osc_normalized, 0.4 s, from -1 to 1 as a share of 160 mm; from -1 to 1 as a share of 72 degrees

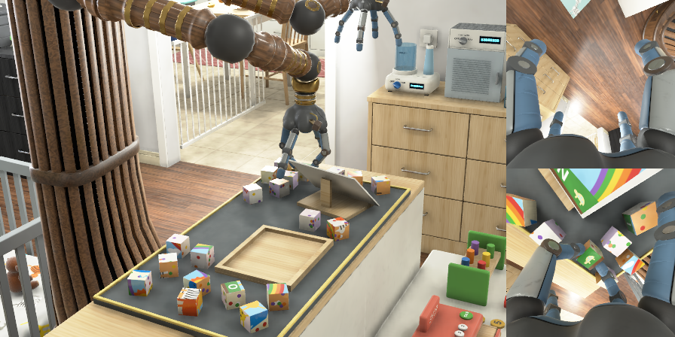R 562 101 63, -1 -6 -100, -99 16 0, 36, tips 0 -28 179, 135 0 166, 0 28 178, -138 0 165. L 575 756 288, 0 0 -100, 0 -100 0, 195, tips 0 110 179, 110 0 179, 0 -110 179, -110 0 179. Base. Camera 1180 -1656 801, -38 85 -37, 92 39 -4

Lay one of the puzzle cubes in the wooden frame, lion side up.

[0.082, -0.224, 0.440, 0.015, 0.027, -0.231, 0.78, 0.000, 0.000, 0.000, -0.007, 0.000, 0.006, 0.000, 0.000, 0.000, 0.000, 0.000, 0.000, 0.000, 0.000, 0.000, 0.000, 0.000, 0.000, -1.00, 0.000, 0.000, 0.000, 0.000, 0.000, 0.000, 0.000, 0.000, 0.000, 0.000, 0.000, 0.000, 0.000, 0.000, 0.000]
